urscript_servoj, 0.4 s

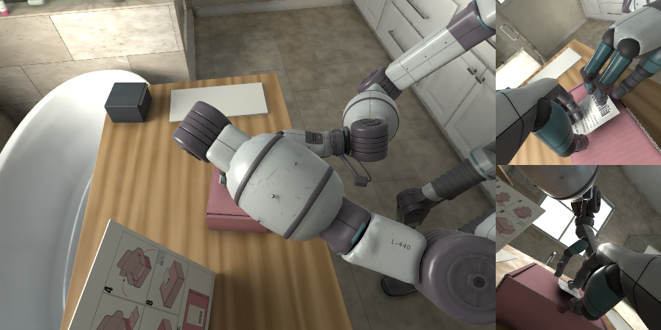R joints 43 20 -48 119 -38 -79 61, 705 -35 108, 65 -13 -74, 73 -15 67, 24, tips 21 35 153, 30 80 154, 6 80 155. L joints 87 16 -60 67 83 -85 -57, 801 -32 96, 3 16 -99, 17 97 17, 30, tips 21 -32 154, 30 -83 154, 6 -83 154. Torso joints 496. Base. Camera 798 406 723, -7 -59 -81, -99 14 -2
servoj([0.7539, 0.3572, -0.8395, 2.0826, -0.6633, -1.3762, 1.0621]) # right
rq_move(204) # right
set_thumb([0.021, 0.035, 0.153]) # right
set_index([0.030, 0.080, 0.154]) # right
set_middle([0.006, 0.080, 0.155]) # right
servoj([1.5223, 0.2749, -1.0509, 1.1669, 1.4412, -1.4853, -0.9899]) # left
rq_move(190) # left
set_thumb([0.021, -0.032, 0.154]) # left
set_index([0.030, -0.083, 0.154]) # left
set_middle([0.006, -0.083, 0.154]) # left
set_torso([0.496])
set_base([0.000, 0.000, 0.0000])

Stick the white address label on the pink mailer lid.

servoj([0.7462, 0.3580, -0.8462, 2.0973, -0.6718, -1.3878, 1.0609]) # right
set_thumb([0.021, 0.036, 0.153]) # right
set_middle([0.006, 0.079, 0.154]) # right
servoj([1.5208, 0.2721, -1.0576, 1.1605, 1.4340, -1.4837, -0.9909]) # left
rq_move(179) # left
set_thumb([0.022, -0.032, 0.153]) # left
set_index([0.030, -0.092, 0.156]) # left
set_middle([0.007, -0.084, 0.155]) # left
